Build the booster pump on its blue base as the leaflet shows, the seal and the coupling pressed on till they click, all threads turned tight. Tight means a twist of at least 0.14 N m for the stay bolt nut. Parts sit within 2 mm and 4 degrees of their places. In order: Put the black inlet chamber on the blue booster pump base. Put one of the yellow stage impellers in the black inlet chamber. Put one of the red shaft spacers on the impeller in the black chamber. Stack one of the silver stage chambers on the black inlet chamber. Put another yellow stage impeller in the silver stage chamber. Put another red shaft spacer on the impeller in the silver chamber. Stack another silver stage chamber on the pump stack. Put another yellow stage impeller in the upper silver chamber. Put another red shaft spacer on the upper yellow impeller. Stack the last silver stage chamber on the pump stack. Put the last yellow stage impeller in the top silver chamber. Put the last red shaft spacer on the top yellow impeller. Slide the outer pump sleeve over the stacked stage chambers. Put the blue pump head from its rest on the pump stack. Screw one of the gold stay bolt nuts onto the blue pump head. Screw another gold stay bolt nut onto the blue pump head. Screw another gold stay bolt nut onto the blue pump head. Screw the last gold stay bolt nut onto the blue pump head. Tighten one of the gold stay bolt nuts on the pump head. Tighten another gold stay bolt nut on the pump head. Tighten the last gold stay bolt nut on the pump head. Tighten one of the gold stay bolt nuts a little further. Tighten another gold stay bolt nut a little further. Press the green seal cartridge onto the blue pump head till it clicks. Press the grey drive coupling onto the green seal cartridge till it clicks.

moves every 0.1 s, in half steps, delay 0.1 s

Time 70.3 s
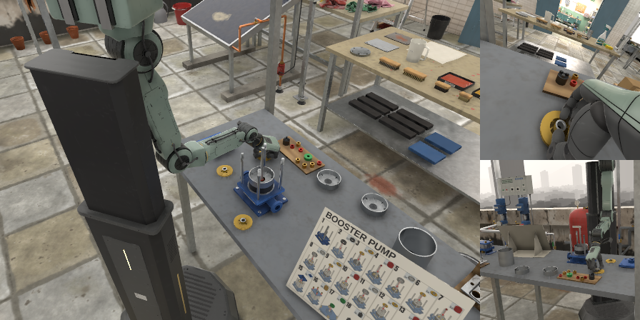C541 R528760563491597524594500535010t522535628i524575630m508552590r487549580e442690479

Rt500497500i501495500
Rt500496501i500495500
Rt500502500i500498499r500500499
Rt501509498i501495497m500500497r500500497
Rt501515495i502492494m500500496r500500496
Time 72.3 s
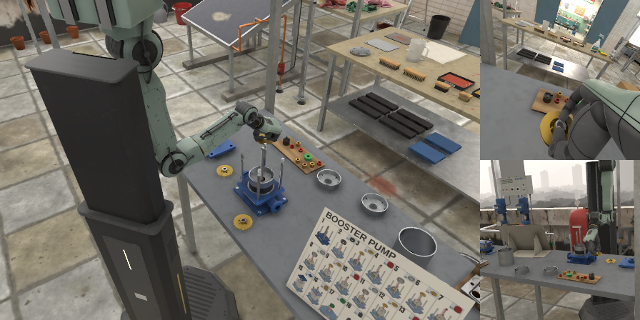C541 R526726554492597525593499536006t522537628i524571631m508554575r486551567e437691474

R492418432
R491422428498498500500
R492428422
R491432418
R490436416500498502500
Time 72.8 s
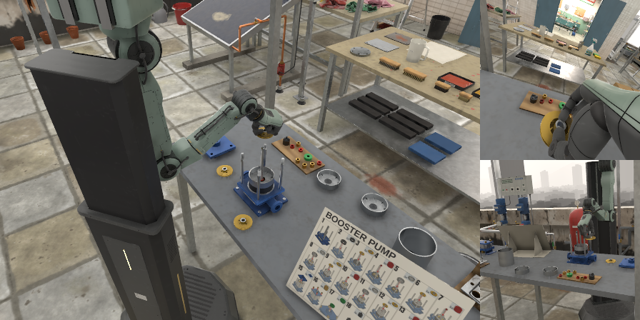C541 R524703531492597525593499536006t522537628i524571631m508554575r486551567e434691470

R490440414
R491442410498498500500
R491446408
R490458404
R491476408498498502500
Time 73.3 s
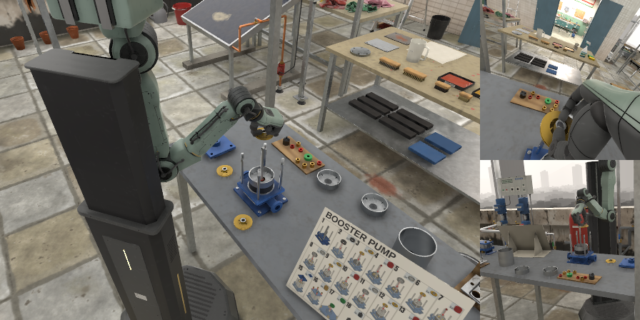C541 R521690508492596525593498537006t522538628i524571631m508554575r486551567e434691469

R494508434
R497534466
R498528488498498500500
hold
Rt501511495i502488493
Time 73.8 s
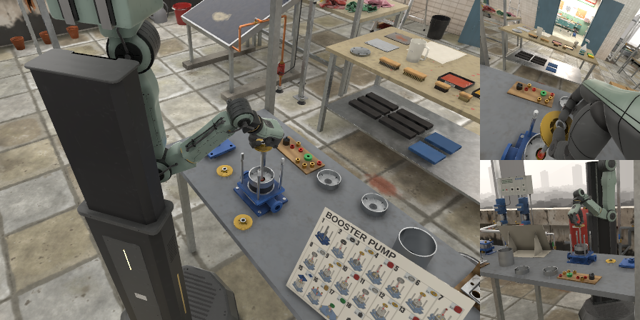C541 R520694499491597524592499539006t522538628i524571631m508554575r486551567e430691469

Rt501507497i502492495
R500502500t500505498i501494496
R502508500498500502500
R502516500
R502516500
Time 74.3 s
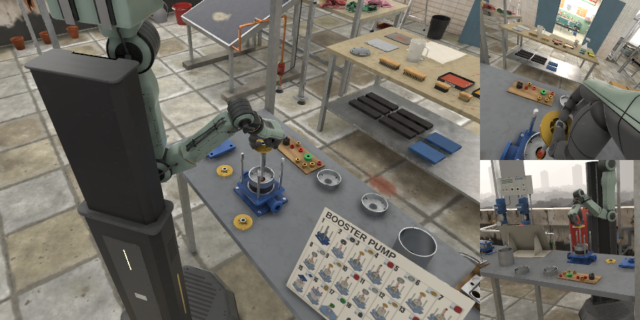C541 R520696499490597523592500539006t522537628i524572631m508554575r486551567e430691469

R500518500
R500524500
R500536500
R500558500
R500578500
